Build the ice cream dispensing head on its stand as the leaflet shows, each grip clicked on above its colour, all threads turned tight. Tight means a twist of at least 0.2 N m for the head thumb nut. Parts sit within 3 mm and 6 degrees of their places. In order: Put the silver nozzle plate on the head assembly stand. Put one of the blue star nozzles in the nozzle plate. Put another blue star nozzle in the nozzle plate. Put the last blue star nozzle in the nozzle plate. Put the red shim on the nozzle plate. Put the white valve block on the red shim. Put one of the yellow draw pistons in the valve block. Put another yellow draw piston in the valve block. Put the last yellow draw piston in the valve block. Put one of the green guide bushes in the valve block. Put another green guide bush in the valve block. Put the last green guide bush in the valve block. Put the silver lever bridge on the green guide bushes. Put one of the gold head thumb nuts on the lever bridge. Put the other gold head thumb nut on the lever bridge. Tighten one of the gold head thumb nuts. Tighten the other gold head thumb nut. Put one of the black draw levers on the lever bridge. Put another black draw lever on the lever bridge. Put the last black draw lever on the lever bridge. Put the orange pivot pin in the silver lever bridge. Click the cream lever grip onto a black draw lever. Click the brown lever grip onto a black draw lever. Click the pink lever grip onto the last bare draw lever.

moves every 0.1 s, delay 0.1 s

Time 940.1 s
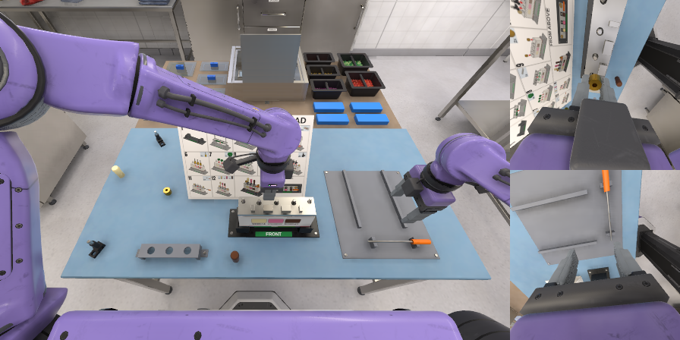C555 R595632315500600500499500400067e631577238 L509622321499600500499500400024e443523294 E500555

L565495505
L554508504e542527505
L540521503e531532510
L524529502e516533515
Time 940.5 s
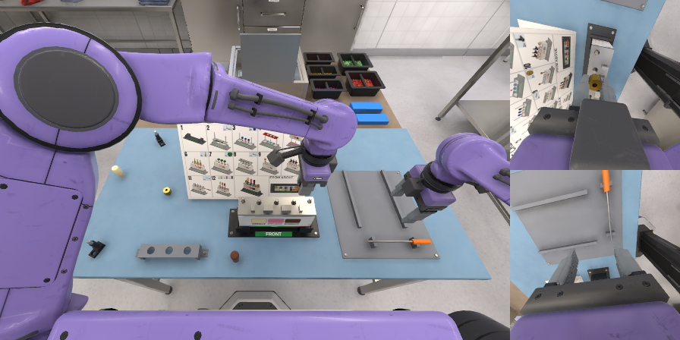C555 R595632315500600500499500400067e631577238 L530619323499600500499500400024e459530295 E500555

L511529502e506529515
L503520502e500519511
L500511501
L500503500
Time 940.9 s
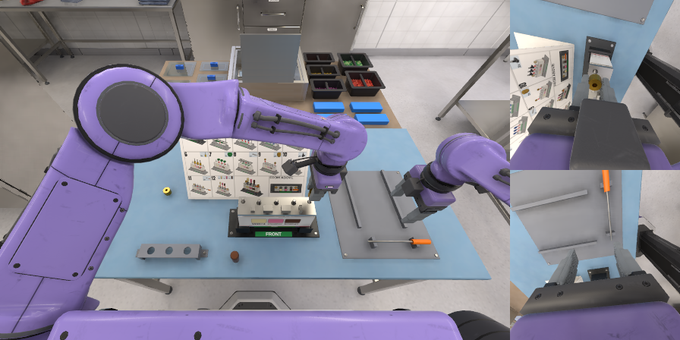C555 R595632314500600500499500400067e631577238 L537628323500600500499500400024e464540299 E500555

hold
hold
hold
hold
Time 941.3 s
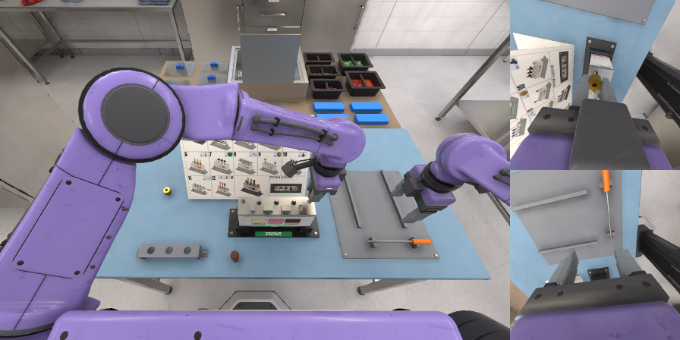C555 R595632315500600500499500400067e630577238 L537629323500600500499500400024e464541300 E500555

hold
L499500500
L499500501
hold
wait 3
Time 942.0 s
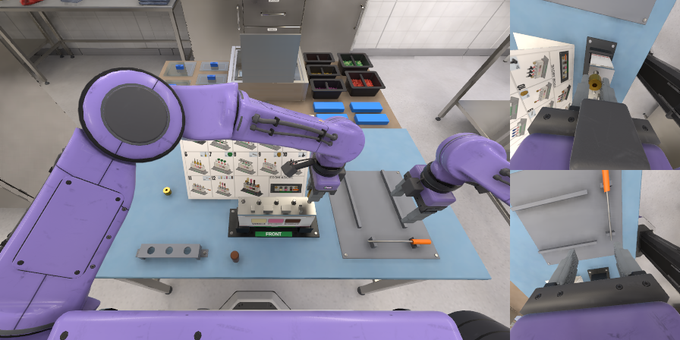C555 R595632315500600500499500400067e631577238 L537629324500600500499500400024e464541300 E500555

L499503498
L499505497
L499508497
L499508498
L500510499
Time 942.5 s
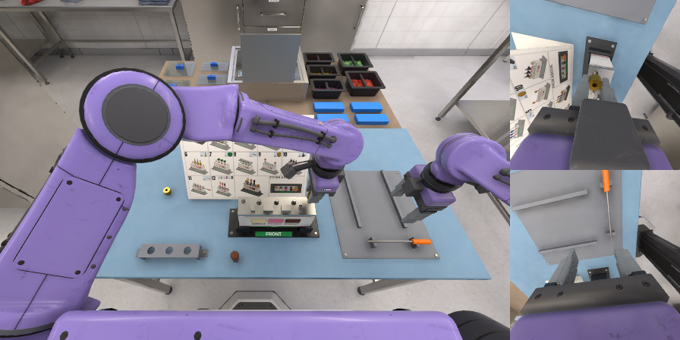C555 R595632315500600500499500400067e631577238 L536631323500600500499500400024e464541300 E500555

L500511499e499510505
L500509499499500500500e498510506
hold
hold
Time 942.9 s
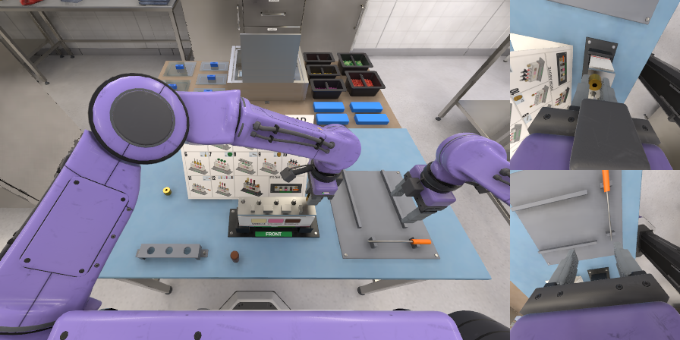C555 R595632314500600500499500400067e630577238 L536634323500600501499501400024e464543301 E500555

hold
hold
hold
L499501498500500500512
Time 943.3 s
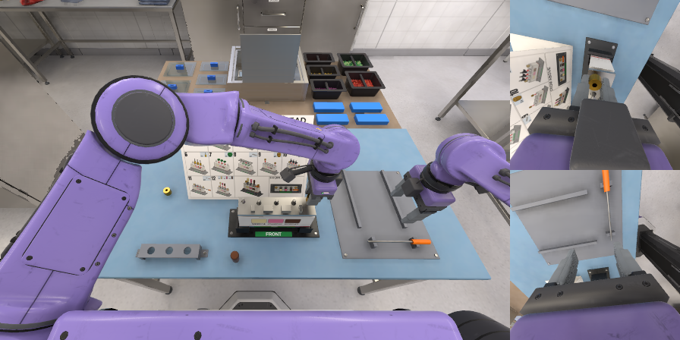C555 R595632315500600500499500400067e631577238 L536634323500600500499500400024e463544301 E500555

hold
L499501499
hold
hold
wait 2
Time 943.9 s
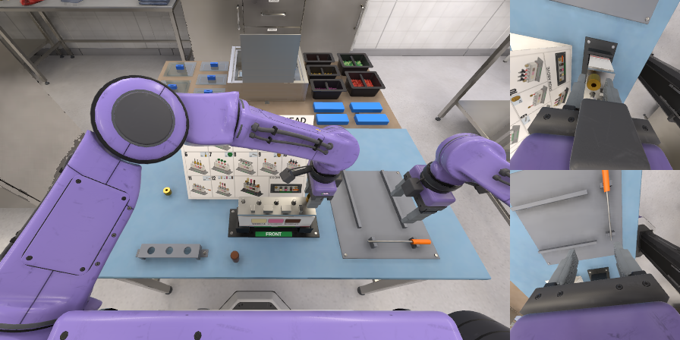C555 R595632315500600500499500400067e631577238 L536635323500600500499500400036e463544301 E500555

L500487500
L497475500500499500510
L485464503500496500500
L469465507500492500500
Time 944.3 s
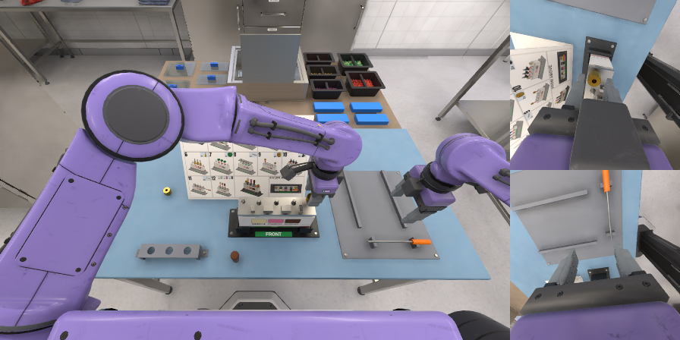C555 R595632315500600500499500400067e630577238 L536630323500600500500500400046e463542301 E500555

L452478511499488500500
L440495513499486500500e453481502
L434509514499484500500e451487503
L432514515500483500500e452491501
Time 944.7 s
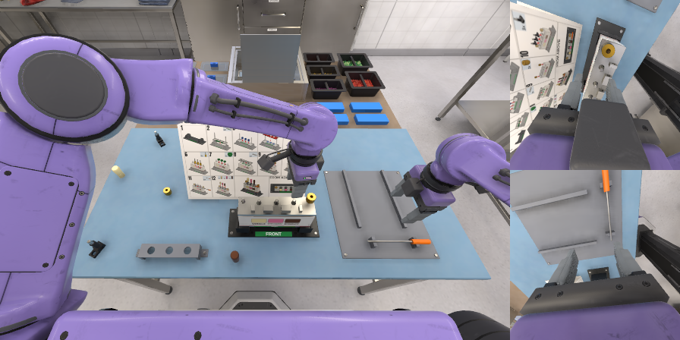C555 R595632315500600500499500400067e631577238 L521623327500600500513500401046e451533300 E500555

L432516514500483501500e454492499
L433515514500483501500
L433515514500483501500
L433515514499483500500
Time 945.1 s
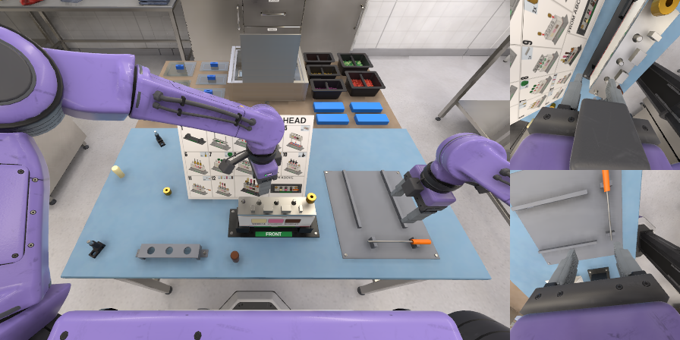C555 R595632315500600500499500400067e631577238 L498629332500600500532500405046e435530300 E500555

R500500500 L432515514500483500500e458500493
L432516514500483500500e459502493
L433516514500483501500e461504492
L433515514500483501500e463505491
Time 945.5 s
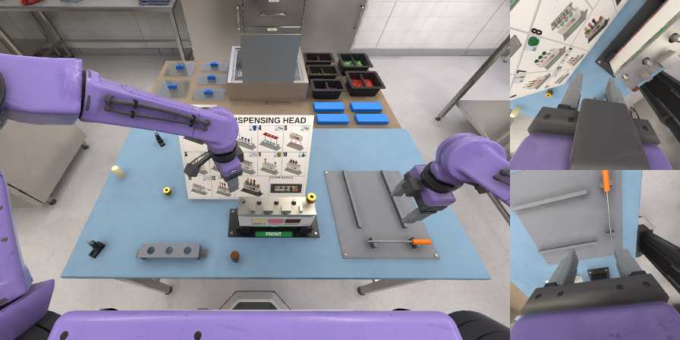C555 R596632315500600500499500400067e631577238 L476634337501600500550500413046e421530298 E500555

L433515514500483501500
L433515514500483501500
L433515515500484501500
L433515515500483500500e468511490
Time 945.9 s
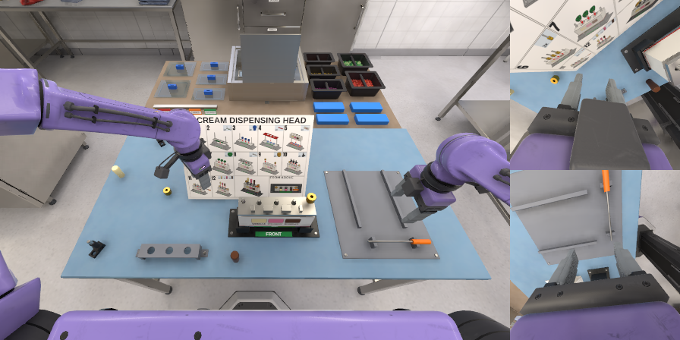C555 R596632315500600500499500400067e631577238 L454639342500600500566500425046e408532295 E500555

L433515514500483500500e468514490
L434517514500483500500e471516491
L440523512500485501500e477518495
L449530511500487501500
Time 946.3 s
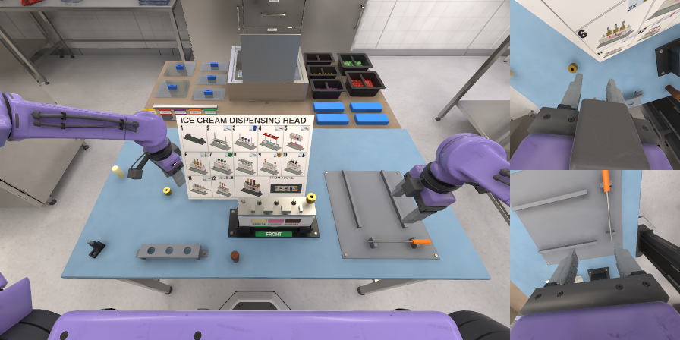C555 R596632315500600500499500400067e631577238 L432644347501600500579499439046e398536292 E500555

L462538508500491501500
L474543506500494501500
L486541503
L493534501500498500500
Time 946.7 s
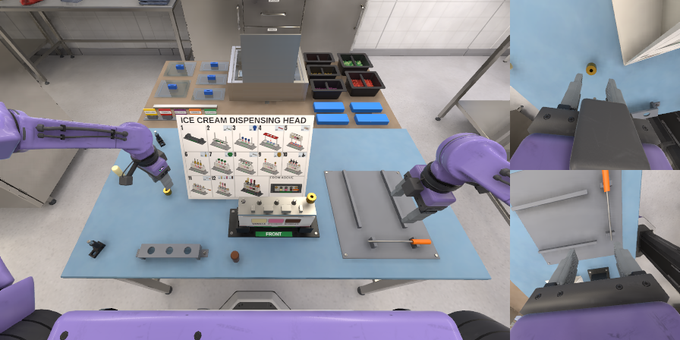C555 R596632315500600500499500400067e631577238 L419657349500600499585500448046e394543293 E500555

L498521500
hold
hold
L500500500
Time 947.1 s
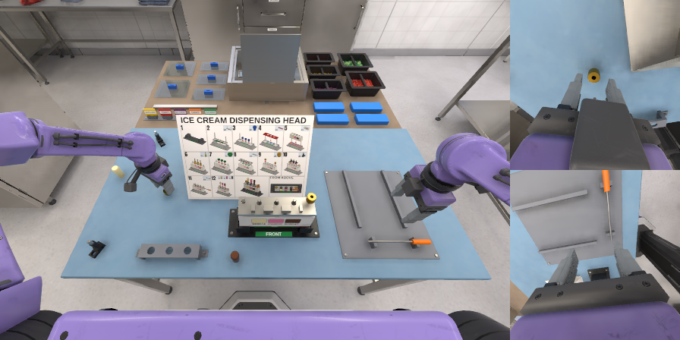C555 R596632315500600500499500400067e631577238 L418664350500600499586499449046e395548297 E500555

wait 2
L499508501501500500500
L498515501
L498519501
L499516501
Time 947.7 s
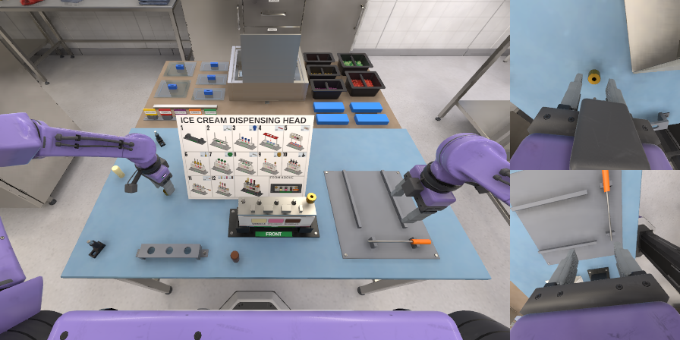C555 R596632315500600500499500400067e631577238 L418666350500600500586500449046e395550297 E500555

hold
hold
hold
hold
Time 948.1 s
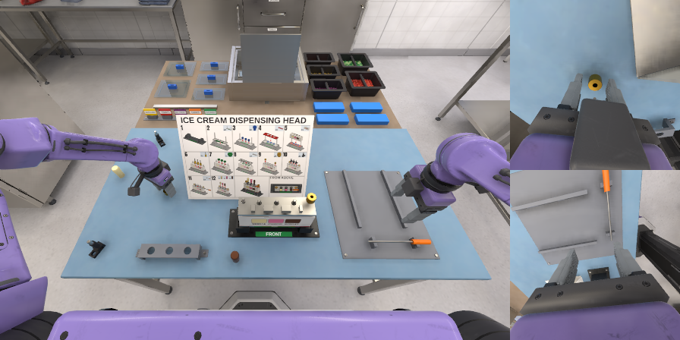C555 R596632315500600500499500400067e631577238 L418670350500600500586500449046e396552299 E500555

L500500500500500500460
L500501500500500500460
L500500500500500500469e498502499
Le498501499
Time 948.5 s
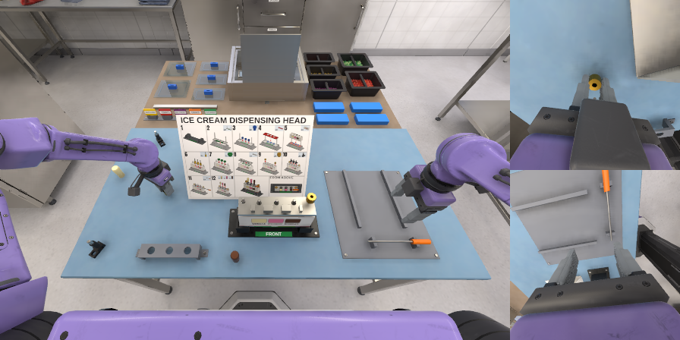C555 R596632315500600500499500400067e631577238 L418670350500600500586500449023e396552299 E500555

hold
hold
hold
hold
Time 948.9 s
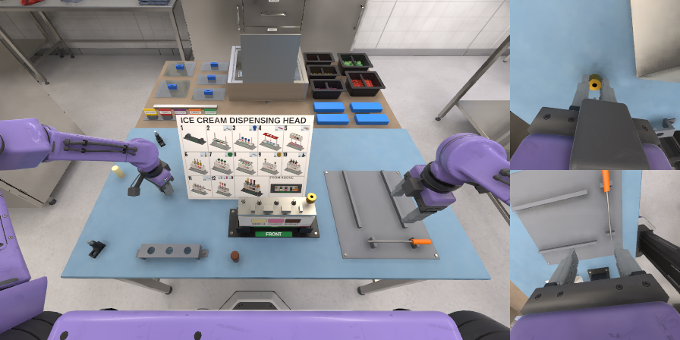C555 R596632315500600500499500400067e631577238 L417670350500600500586500449023e395552299 E500555

hold
hold
L501500500
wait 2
R497499501500495500479 L501487499
R494498501500490500500 L503473499500499500500
R490497501500484500500 L512457496500494500500e500470487
R487497501500480500500 L522451491500489500500e505464486
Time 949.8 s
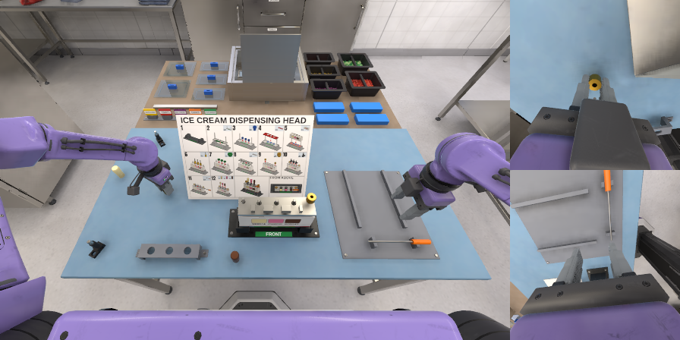C555 R595632315500600500503500400046e631577239 L418667350500600500586500449023e395550297 E500555

R485497501500477500500 L535454487500483500500e515462490
R485497502500475500500 L544462483500479500500e525463495
R485496502500475500500 L549470482499476500500e532466498
R485496502500475500500 L551473481499475500500e536468498
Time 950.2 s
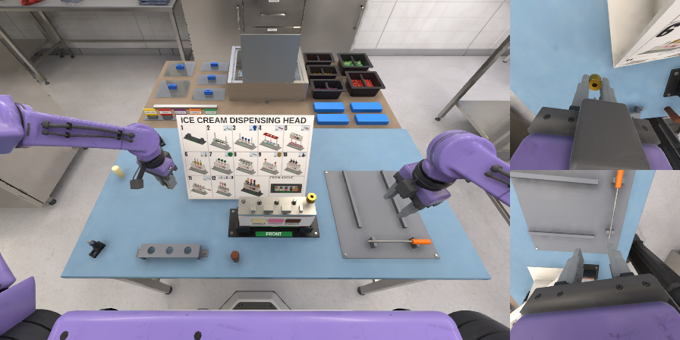C555 R590631315500600500528500404046e631575242 L428652347500600501593500464023e399538294 E500555

R484496502500476500500 L551474481500475500500e537470496
R484497502500476501500 L550473481500475500500
R484497502500475501500 L550473481500475500500
R484497502500475501500 L551473482500475499500
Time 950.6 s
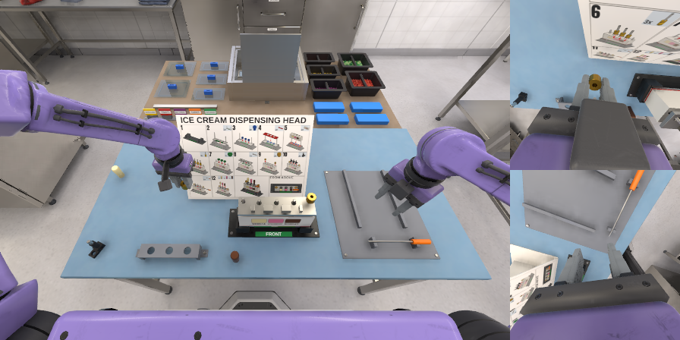C555 R585629316500600500554500416046e631573246 L444643340499600501600501492023e411527292 E500555

R484496502500475500500 L551474481500475499500
R484496502500476500500 L551474481500475499500
R484496502500476500500 L550474481500475500500e536480485
R484496501501476500500 L550473481500476500500e535483484
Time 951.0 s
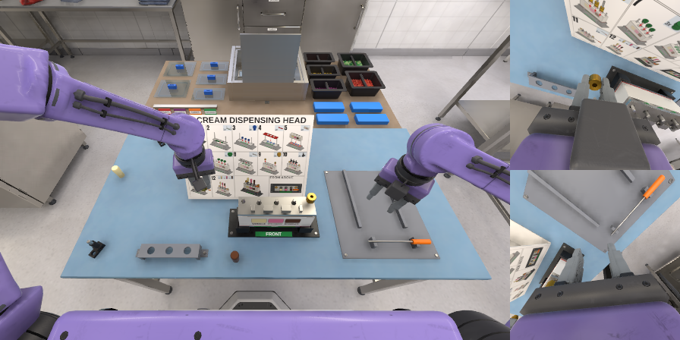C555 R580628317500600500576500435046e630570250 L461634334500600501598500521023e425518288 E500555

R484496502501475500500 L551473481500476499500e534485482
R484497502500475500500 L550475482500476499500
R485497502500475500500 L546485483500477499500
R485497502500476501500 L539497486499481500500
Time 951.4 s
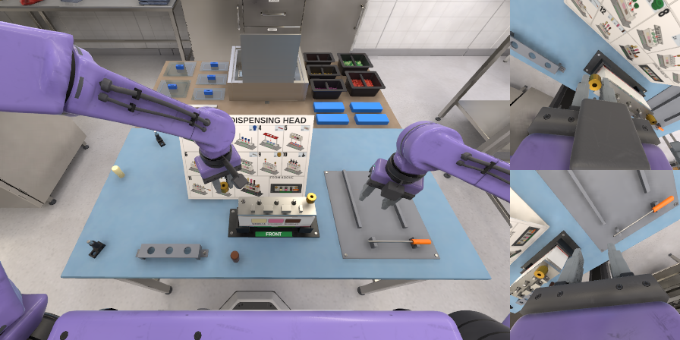C555 R574627318500600500591500459046e629567254 L478625327499600501588500548023e437512282 E500555

R484496502500476501500 L526512490499487499500
R484496502500476500500e496498514 L514520495500493499500
R483496502500475500500e496496513 L505518498
R483497502500475500500e495496514
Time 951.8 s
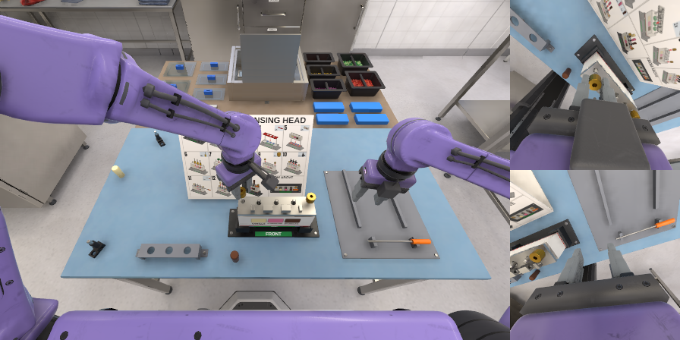C555 R569626318500600500599500486046e628565259 L488627323499600500578500563023e447512281 E500555

R484496502500475500500e495493513 L500503500500500500500
R484496502500476500500e495495514
R485496502500476500500
R484497502500476501500
